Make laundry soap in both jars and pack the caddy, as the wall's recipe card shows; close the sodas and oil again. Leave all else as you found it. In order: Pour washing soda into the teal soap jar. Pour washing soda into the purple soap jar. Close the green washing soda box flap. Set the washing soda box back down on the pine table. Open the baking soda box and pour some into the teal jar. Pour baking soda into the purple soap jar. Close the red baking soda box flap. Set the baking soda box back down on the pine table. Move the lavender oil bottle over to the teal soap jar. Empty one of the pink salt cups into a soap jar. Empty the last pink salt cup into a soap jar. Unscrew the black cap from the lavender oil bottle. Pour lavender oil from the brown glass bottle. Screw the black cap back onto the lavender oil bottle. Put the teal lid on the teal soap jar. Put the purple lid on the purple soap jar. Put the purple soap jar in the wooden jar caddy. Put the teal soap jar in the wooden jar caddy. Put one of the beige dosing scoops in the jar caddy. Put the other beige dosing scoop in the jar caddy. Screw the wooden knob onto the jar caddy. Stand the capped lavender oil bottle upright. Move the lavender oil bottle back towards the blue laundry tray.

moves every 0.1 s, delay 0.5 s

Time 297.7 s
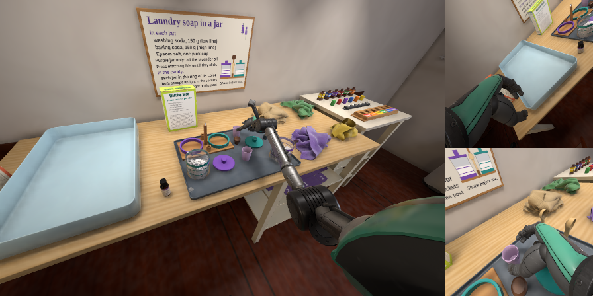C540 R534604424440567544559499581058t515510624i523583626m507583625r490540566l479539559e561586299 L377552268500600500515500401033t515477624i524430625m507430626r490460566l479461560e384563186 E476533

hold
Ri500502500m500499500
Rt500495501i498507501m499490497
Rt500487500i495515500m498470480
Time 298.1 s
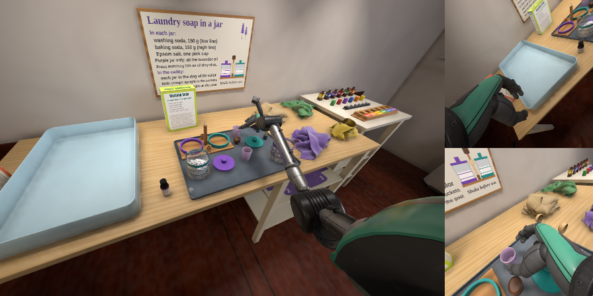C540 R535602423440567544559499581058t515510624i523583626m507583625r490540566l479539559e562587298 L377552268500600500515500401033t515477624i524430625m507430626r490460566l479461560e384563186 E476533

Rt500481499i494517499m499465462
Rt501483498i494514497m501474459
Rm501490474
hold
Rm500500494
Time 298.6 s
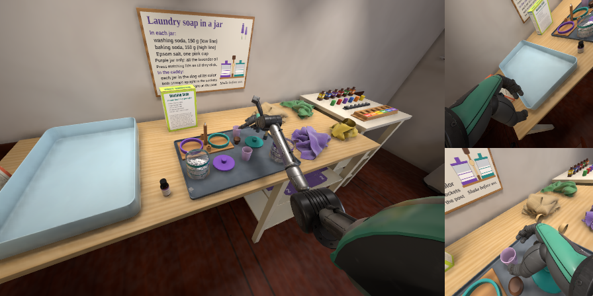C540 R535602423440567544559499581060t514507625i522588626m506576623r490540566l479539559e562586299 L377552268500600500515500401033t515477624i524430625m507430626r490460566l479461560e384563186 E476533

hold
R501497500t500505501i500496500
R501491500t500511501i500490500
R500481500t500513501i500491500
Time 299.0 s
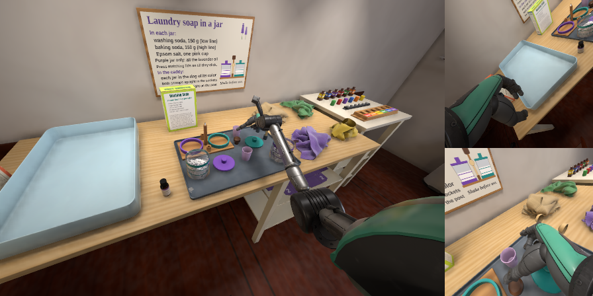C540 R535601423440567544559499581069t515488623i516602625m506543579r490540566l479539559e562586299 L377552268500600500515500401033t515477624i524430625m507430626r490460566l479461560e384563186 E476533

R500470500t500513500
R500464500t500513500i500493499
R500461500t499513500i499490499
R500468499t500506500i500490500
